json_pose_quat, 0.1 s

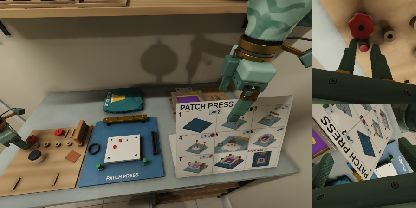R 397 -186 325, 0 0 -100, -99 17 0, 110. L 401 596 35, 0 0 -100, -50 -86 0, 24. Base. Camera 150 2 551, 71 1 -71, 2 -100 0
{"right": {"position": [0.397, -0.186, 0.325], "rotation": [0.000, 0.645, -0.764, 0.002], "gripper": 0.110}, "left": {"position": [0.401, 0.596, 0.035], "rotation": [0.000, -0.965, 0.261, 0.001], "gripper": 0.024}, "base": [0.000, 0.000, 0.000]}

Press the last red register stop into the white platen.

{"right": {"position": [0.396, -0.186, 0.325]}, "left": {"position": [0.400, 0.596, 0.035], "rotation": [0.001, -0.965, 0.262, 0.001]}}
